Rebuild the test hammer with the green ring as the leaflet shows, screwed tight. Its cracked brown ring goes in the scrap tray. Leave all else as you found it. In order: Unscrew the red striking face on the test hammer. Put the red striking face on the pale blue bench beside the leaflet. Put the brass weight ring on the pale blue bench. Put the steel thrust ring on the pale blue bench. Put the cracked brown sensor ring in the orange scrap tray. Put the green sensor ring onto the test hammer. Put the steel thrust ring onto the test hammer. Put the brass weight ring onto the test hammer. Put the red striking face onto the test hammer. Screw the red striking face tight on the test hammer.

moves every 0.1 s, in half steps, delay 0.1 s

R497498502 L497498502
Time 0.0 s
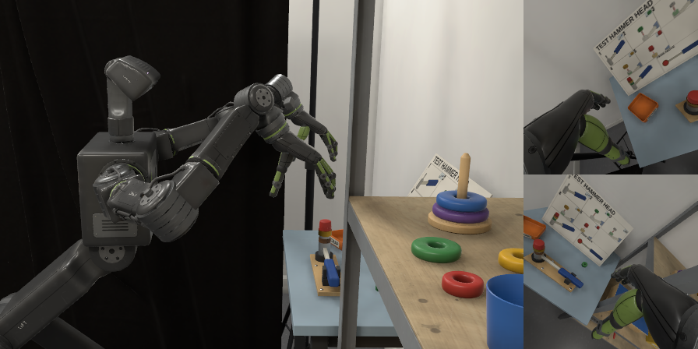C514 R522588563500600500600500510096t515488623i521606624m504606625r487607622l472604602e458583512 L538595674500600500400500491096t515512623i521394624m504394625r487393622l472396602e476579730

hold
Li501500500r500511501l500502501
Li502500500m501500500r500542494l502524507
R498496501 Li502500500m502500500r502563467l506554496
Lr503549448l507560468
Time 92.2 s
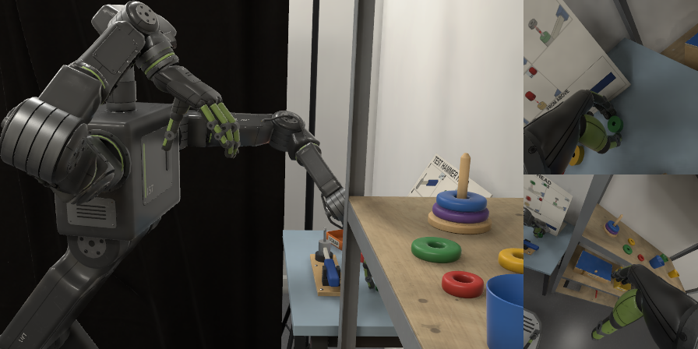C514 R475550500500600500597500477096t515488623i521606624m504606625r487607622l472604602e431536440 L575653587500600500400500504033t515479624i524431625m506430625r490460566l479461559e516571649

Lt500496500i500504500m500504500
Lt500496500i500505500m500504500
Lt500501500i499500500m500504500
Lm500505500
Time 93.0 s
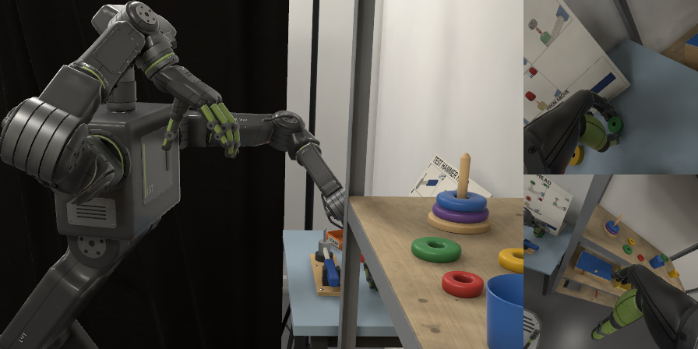C514 R474550500500600500597500477096t515488623i521606624m504606625r487607622l472604602e431536440 L575653587500600500400500504026t515476625i524435626m506435625r490460566l479461559e516571649

L498478501r500500497
L500454500t501487497i499508498m499506498r500500497l501499498
L498432501l500500498
L497416502r500500497l500500498
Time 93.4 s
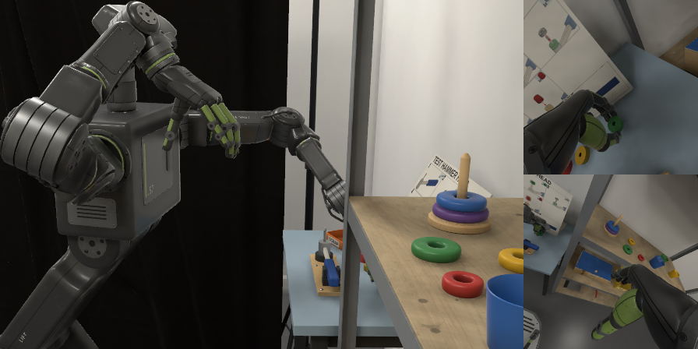C514 R475550500500600500597500477096t515488623i521606624m504606625r487607622l472604602e431536440 L575647587500600500400500504025t515475624i524435625m506436625r490460562l479460555e516568650

L496408505l500500498
L488410515t502489498m500503499r500499497l500499498
L471422536t501491498i499506498m501502499l500499498
L455444556i499507498r500499498
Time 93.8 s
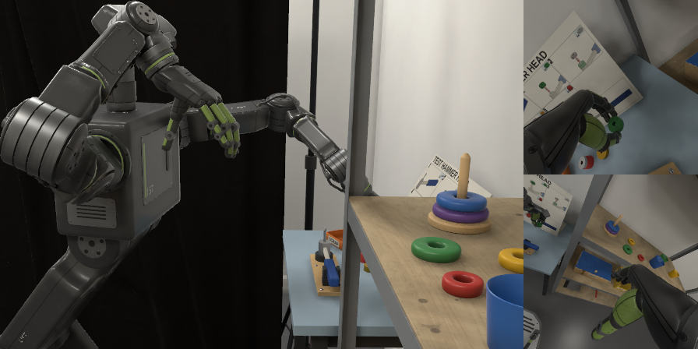C514 R475550500500600500597500477096t515488623i521606624m504606625r487607622l472604602e431536440 L573628589501600500400501504024t515475624i524435626m506437625r490459559l478460553e514559655

L445472570t501489498m500503499r500499498l500499499
L440492576t502488497i499508498m500504499l500499499
L438498577t502487497r500499499e437500575
L438498577i498508498r500499499
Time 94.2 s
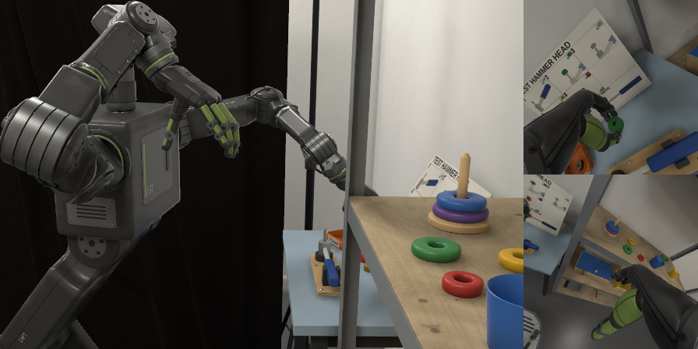C514 R474550500500600500597500477096t515488623i521606624m504606625r487607622l472604602e431536440 L561623605501600500400501504024t515475624i525435625m506437625r490458557l478459551e503557671

L438498577
L442500572
L448502563t501490498
L458506549t502488498
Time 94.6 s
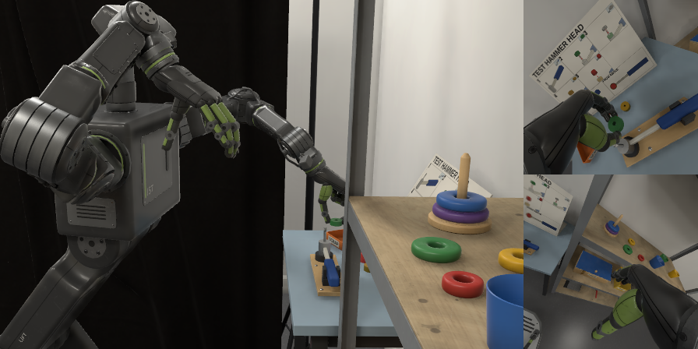C514 R475550501500600500597500477096t515488623i521606624m504606625r487607622l472604602e431536440 L548623621501600500400501504024t515475624i524435626m507436625r490457556l478458551e486559686

L473514532t501491498i499507498m500503499
L487518516
hold
hold
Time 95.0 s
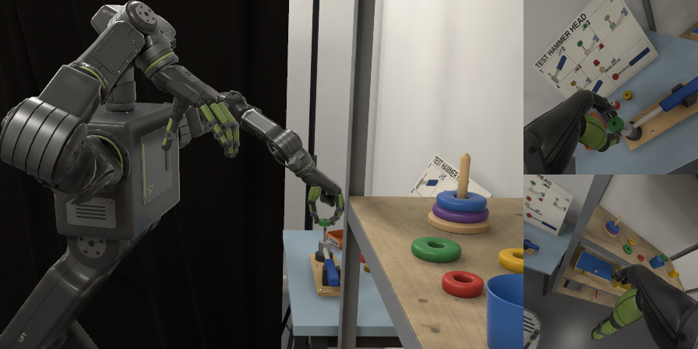C514 R474550501500600500597500477096t515488623i521606624m504606625r487607622l472604602e431536440 L543626627500600500400500504025t515475625i524435626m507437625r490457556l478458551e477563692

hold
hold
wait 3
L498500501
L499502503
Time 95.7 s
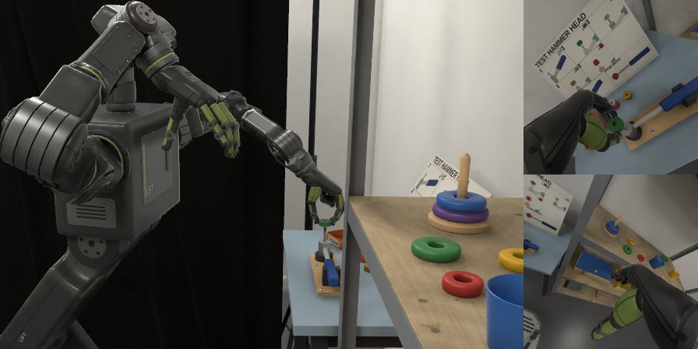C514 R474550501500600500597500477096t515488623i521606624m504606625r487607622l472604602e431536440 L543626627500600500400500504025t515475624i524435625m507437625r490457556l478458551e477563692

L501504504
L499506503
L498508501
L499508498
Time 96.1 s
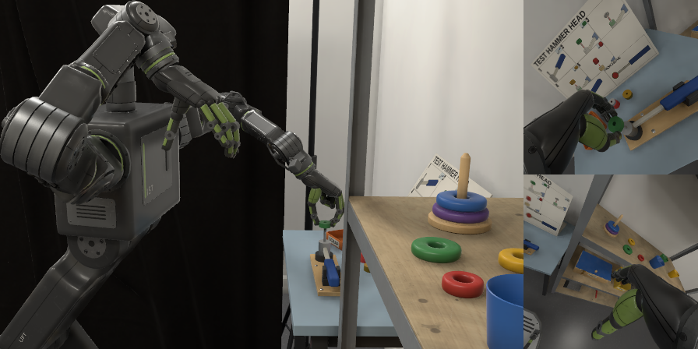C514 R474550501500600500597500477096t515488623i521606624m504606625r487607622l472604602e431536440 L543627628500600500400500504025t515475624i524435625m507437625r490457556l478458551e477563692

L499508498
L498510501
L498510501
L497510499
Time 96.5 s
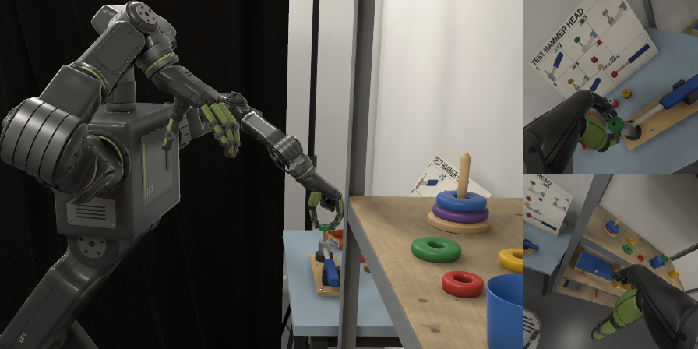C514 R475550500500600500597500477096t515488623i521606624m504606625r487607622l472604602e431536440 L544629628500600500400500504025t515475624i524435625m507437625r490457556l478458551e477563692

L497508499
L498508501
L498508501
L497508499
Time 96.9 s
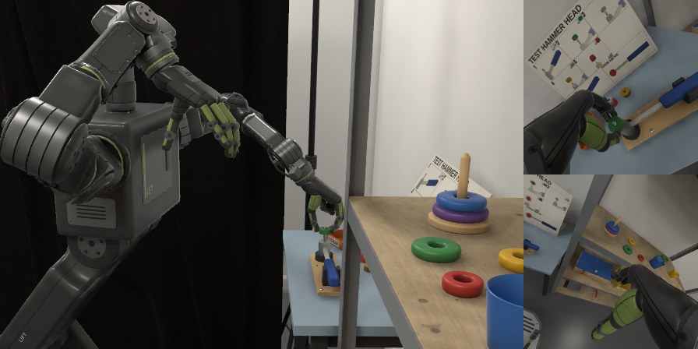C514 R475550500500600500597500477096t515488623i521606624m504606625r487607622l472604602e431536440 L544632628500600500400500504025t515475624i524435625m507437625r490457556l478458551e478564691

L497508499
L500508500
L500508500
L497508499
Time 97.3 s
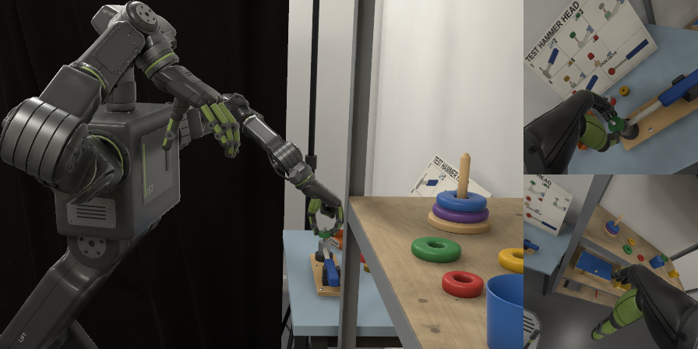C514 R475550500500600500597500477096t515488623i521606624m504606625r487607622l472604602e431536440 L544634628500600500400500504025t515475624i524435625m507437625r490457556l478458551e478564691

L497508499
L498508501
L498508501
L498508501
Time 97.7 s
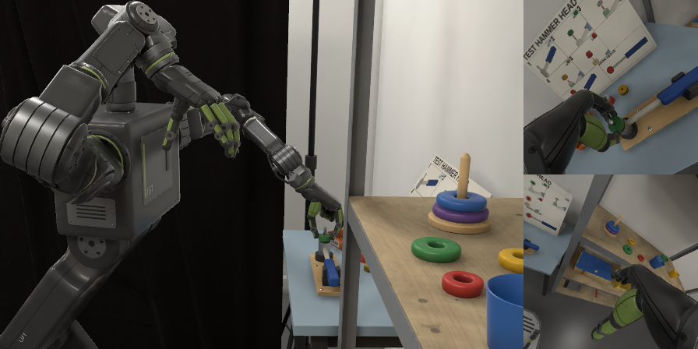C514 R475550500500600500597500477096t515488623i521606624m504606625r487607622l472604602e431536440 L543636628500600500400500504025t515475624i524435625m507437625r490457556l478458551e479564691

L498508501
L497510499
L497508499t502489498i498507498
L498498501t502488497i498508498
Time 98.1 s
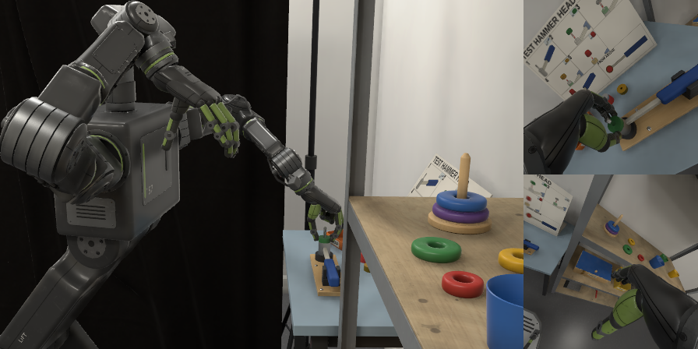C514 R474550500500600500597500477096t515488623i521606624m504606625r487607622l472604602e431536440 L544638628501600500400501504024t515475624i524435625m507437625r490457556l478458551e479565690

Lt502487497m500503499
hold
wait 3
L499498498500498500500t501492498i499506498m500502499
L499498498500496500500t500498500i500502500m500501500
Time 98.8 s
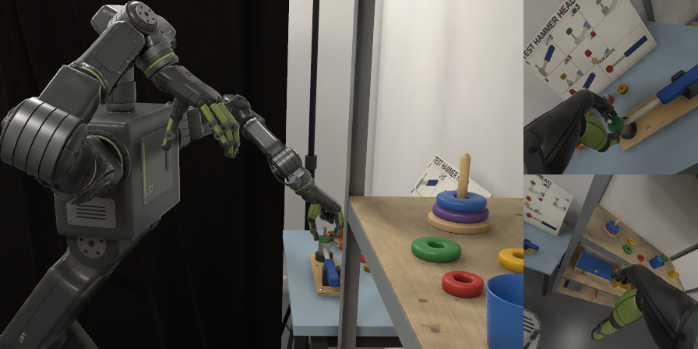C514 R474550500500600500597500477096t515488623i521606624m504606625r487607622l472604602e431536440 L543638628500600500400500504024t516475624i523435625m507437625r490457556l478458551e479565691

Lt500501500i500499500m500499500
L498496501t500503500i500496500m500496500
L498482501t500505500i500493500m500493500r500500501
L500464500t500509500i500489500m500487500r500502503l500501501
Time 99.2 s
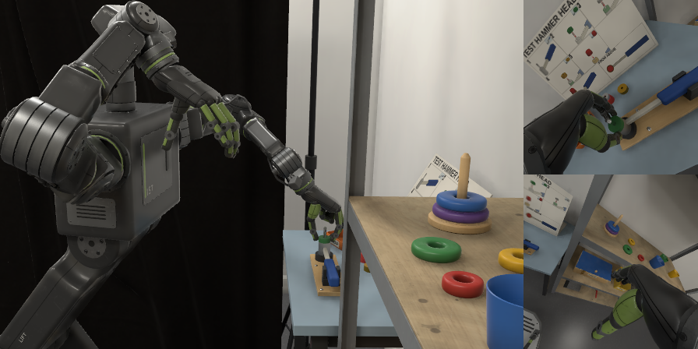C514 R475550501500600500597500477096t515488623i521606624m504606625r487607622l472604602e431536440 L543638628500600500400500502028t516477624i524433626m506435625r490457556l478458551e479565690

L499444498t500505500i500493500m500490500r500502506l501502505
L506434498m500495500r500501504l500501504
L537446505t500499500
L570466509501502502500r500500502l500500502
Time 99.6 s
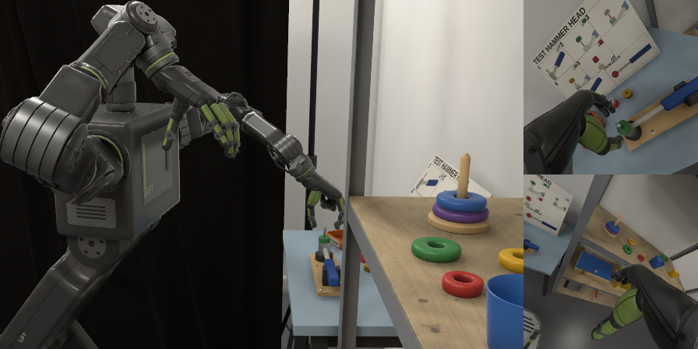C514 R474550501500600500597500477096t515488623i521606624m504606625r487607622l472604602e431536440 L544627628500600500400500502046t516484624i524423626m507423625r490459561l478460555e477563691

L588488509
L592504509500502500500r500500502
L580530509r500500502l500500502e545496470
L565552507r500500502e544500469
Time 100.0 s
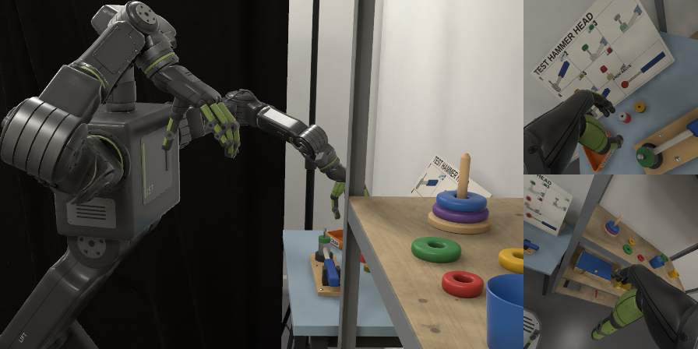C514 R475550501500600500597500477096t515488623i521606624m504606625r487607622l472604602e431536440 L562624630499600500400499504045t516483624i524423626m507423625r490459563l478460557e486561687

L539564505r500500502
L517566503501502497500l501500501
L503554501
L498538501
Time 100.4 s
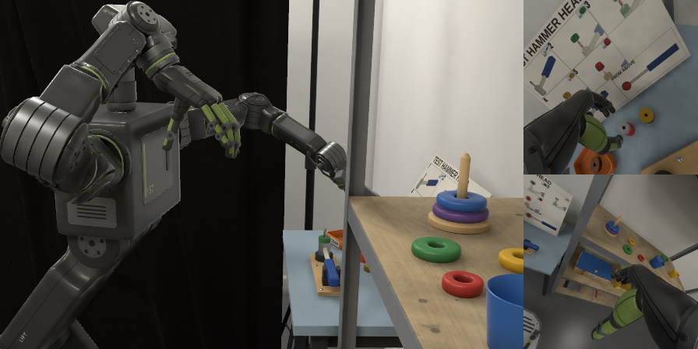C514 R475550500500600500597500477096t515488623i521606624m504606625r487607622l472604602e431536440 L572637631499600500400499505045t516483624i524423626m507423625r490459566l478460559e493563681

L498518501l500501501
L497506499
hold
hold
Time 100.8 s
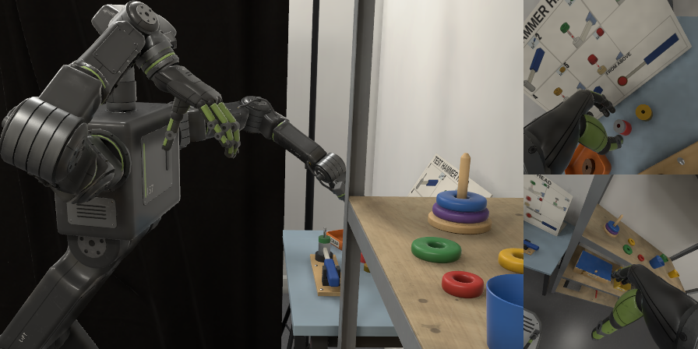C514 R475550501500600500597500477096t515488623i521606624m504606625r487607622l472604602e431536440 L572642631500600500400500505045t516483624i524423626m507423625r490459566l479461560e494565680

hold
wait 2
L497508499t499499500i500501500m500501500
L496520501
L497524499
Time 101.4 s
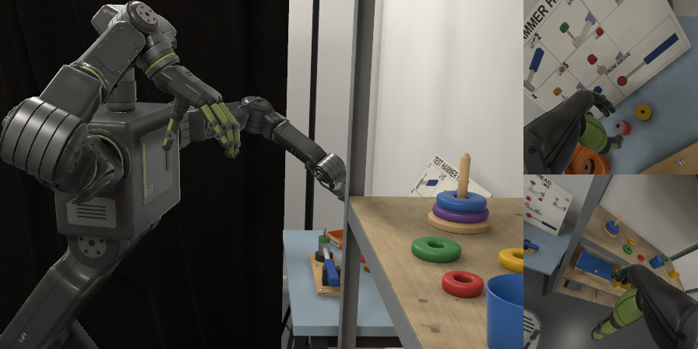C514 R475550500500600500597500477096t515488623i521606624m504606625r487607622l472604602e431536440 L572643631500600500400500505044t515483624i524424626m507424625r490459566l478461560e495565680

L498520501
L498510501
hold
hold
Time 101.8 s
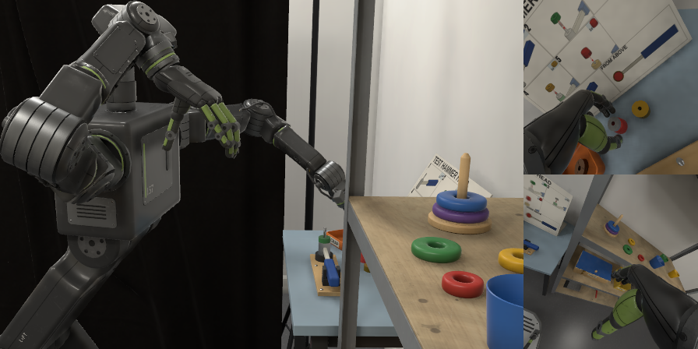C514 R475550500500600500597500477096t515488623i521606624m504606625r487607622l472604602e431536440 L572648631500600500400500505043t515482624i523424626m507424625r490459566l478461560e495567679

Lt500495500i500506500m500505500
hold
Lt500495500i500506500m500505500
Lt500496500i500506500m500505500
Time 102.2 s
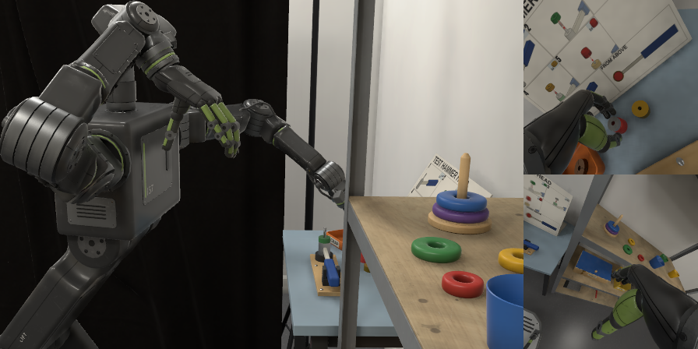C514 R475550500500600500597500477096t515488623i521606624m504606625r487607622l472604602e431536440 L572648631500600500400500505034t515478624i523430626m506429625r490459566l478461560e495567679

Lt500496500i500506500m500504500
Lt500496500i500506500m500505500
Lt500495500i500506500m500505500
Lt500500499i500501500
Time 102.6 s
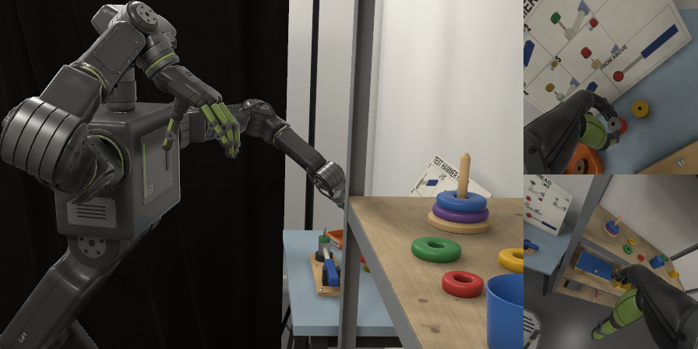C514 R475550500500600500597500477096t515488623i521606624m504606625r487607622l472604602e431536440 L572648631500600500400500505024t515474625i524436626m506435625r490459566l478461560e495567679

hold
Lt501493499i499505499l500500499
Lt501488498i499507498m500502499r500500498l501499498
Lr500500497l501499497
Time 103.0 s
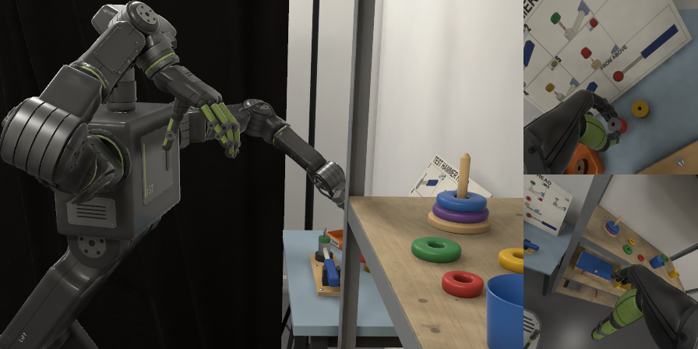C514 R475550500500600500597500477096t515488623i521606624m504606625r487607622l472604602e431536440 L572648631500600500400500505023t515474624i524437626m506436625r490459566l478461559e495567679

L497494499t501490498m500503499
L497480499r500500497l500500498
L500460500r500500497l500500498
L498434501
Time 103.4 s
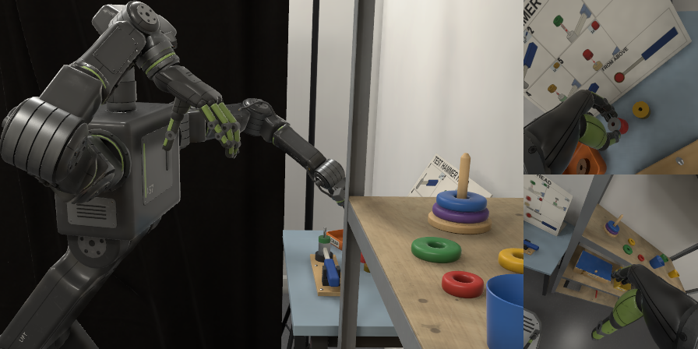C514 R475550501500600500597500477096t515488623i521606624m504606625r487607622l472604602e431536440 L572645631500600500400500505022t514473624i524437626m507436625r490459562l479460556e495566680

L492416498r500500497l500499498
L475410495
L451418491t502489497i499507498m499503498r500499497l500499498
L426444489m499504498l500499498
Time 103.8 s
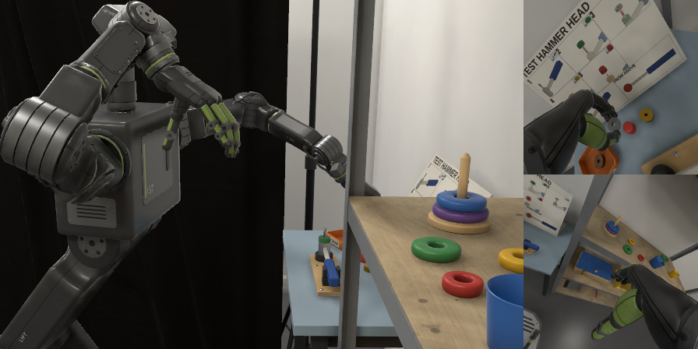C514 R475550501500600500597500477096t515488623i521606624m504606625r487607622l472604602e431536440 L568628631500600500400500505022t514473624i524437626m507436625r490459559l479459554e491562683

L406474488t502488497i499508498l500499498
L405494486r499499499l500499498
L415504487r499499499
L441516491499498503500
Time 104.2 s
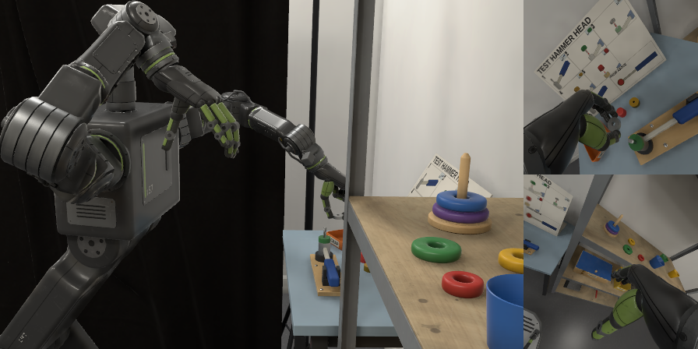C514 R474550501500600500597500477096t515488623i521606624m504606625r487607622l472604602e431536440 L549623628501600500400501505021t515473624i524437626m506437625r490458557l478458551e480562690

L470522494t502488497r500499499
L486516497t502490498m500503499
L497506499t501491498i499507498m500502499
hold
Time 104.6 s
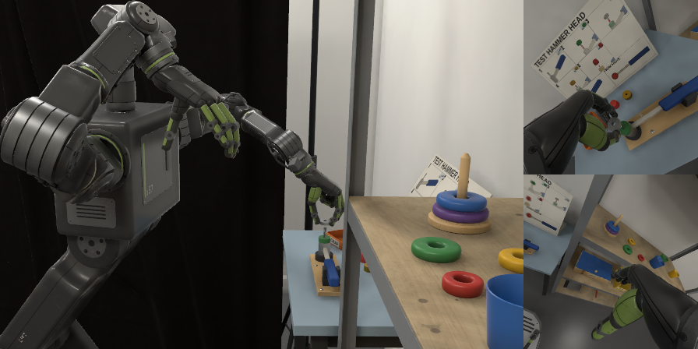C514 R475550501500600500597500477096t515488623i521606624m504606625r487607622l472604602e431536440 L543626627500600500400500504021t515473624i524437626m506437625r490457556l478458551e477564692

hold
hold
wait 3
L498500501
L498504501
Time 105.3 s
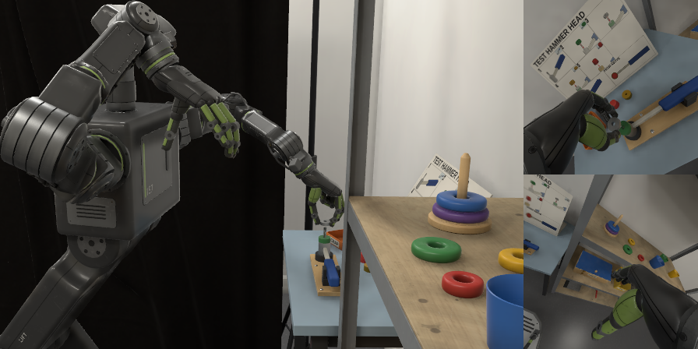C514 R474550501500600500597500477096t515488623i521606624m504606625r487607622l472604602e431536440 L543626627499600500400499504021t514473624i525437626m506437624r490457556l478458551e477564692

L498508501
L499508498501500497500
L499508498
Re501500502 L497508499e503494498
